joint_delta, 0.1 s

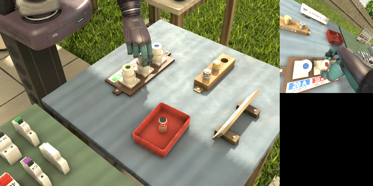R joints 35 47 72 125 84 -72 -55, 457 73 65, -1 0 -100, 82 -57 0, 41, tips 15 19 124, 24 74 125, 7 75 125, -10 40 66, -22 39 60. Torso joints 683. Camera 937 -513 659, -46 54 -71, 79 62 -5

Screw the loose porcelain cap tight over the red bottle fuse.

R659510551559379712224500t500499500i500500500m500501500r500500499l500500500
